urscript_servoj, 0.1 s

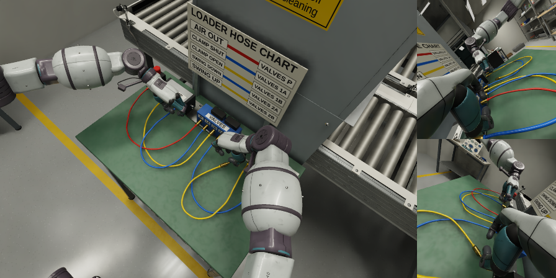R joints 102 36 -83 67 115 -68 -67, 841 -150 930, 1 0 -100, 1 100 0, 9, tips 24 38 133, 26 79 135, 9 55 93. L joints 96 40 -80 69 135 -53 -79, 856 120 939, 13 -38 -92, -11 91 -40, 9, tips 24 -37 134, 26 -79 135, 9 -54 93. Torso joints 470. Base. Camera 461 -324 1746, 42 29 -86, 65 -76 6
servoj([1.7788, 0.6248, -1.4553, 1.1678, 2.0033, -1.1810, -1.1643]) # right
rq_move(237) # right
set_thumb([0.024, 0.038, 0.133]) # right
set_index([0.026, 0.079, 0.135]) # right
set_middle([0.009, 0.055, 0.093]) # right
servoj([1.6701, 0.6958, -1.3915, 1.2045, 2.3552, -0.9178, -1.3829]) # left
rq_move(236) # left
set_thumb([0.024, -0.037, 0.134]) # left
set_index([0.026, -0.079, 0.135]) # left
set_middle([0.009, -0.054, 0.093]) # left
set_torso([0.470])
set_base([0.000, 0.000, 0.0000])

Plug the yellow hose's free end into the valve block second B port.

servoj([1.7628, 0.6712, -1.4741, 1.2654, 1.9404, -1.0563, -0.9862]) # right
rq_move(236) # right
set_index([0.026, 0.079, 0.136]) # right
rq_move(235) # left
set_thumb([0.025, -0.038, 0.133]) # left
set_base([0.000, 0.000, 0.0002])
